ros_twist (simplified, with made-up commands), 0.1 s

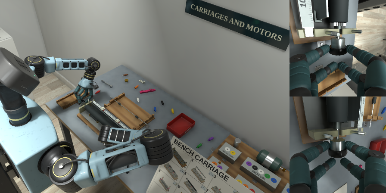R 431 -95 72, 57 9 -82, 82 0 57, 25, tips 18 -22 130, 19 20 130, -19 13 128, -19 -12 128. L 441 315 76, -57 -10 -82, -82 1 57, 28, tips 19 22 130, 19 -22 130, -19 -7 126, -19 7 126. Base. Camera -60 -666 1039, 54 52 -66, 71 -71 3

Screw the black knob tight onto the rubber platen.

right_twist: {linear: {x: -0.004, y: 0.004, z: 0.006}, angular: {x: 0.03, y: -0.02, z: 0.02}}
right_gripper: {position: 0.009}
right_thumb: {thumb_x: 0.000, thumb_y: 0.030, thumb_z: 0.006}
right_index: {index_x: 0.000, index_y: -0.016, index_z: 0.006}
right_middle: {middle_x: 0.000, middle_y: -0.017, middle_z: 0.008}
right_ring: {ring_x: 0.000, ring_y: 0.020, ring_z: 0.008}
left_twist: {linear: {x: 0.000, y: 0.000, z: 0.000}, angular: {x: 0.00, y: 0.00, z: 0.00}}
left_gripper: {position: 0.012}
left_thumb: {thumb_x: 0.000, thumb_y: 0.000, thumb_z: 0.000}
left_index: {index_x: 0.000, index_y: 0.000, index_z: 0.000}
left_middle: {middle_x: 0.000, middle_y: 0.000, middle_z: 0.000}
left_ring: {ring_x: 0.000, ring_y: 0.000, ring_z: 0.000}
cmd_vel: {linear: {x: 0.000, y: 0.000}, angular: {z: 0.00}}
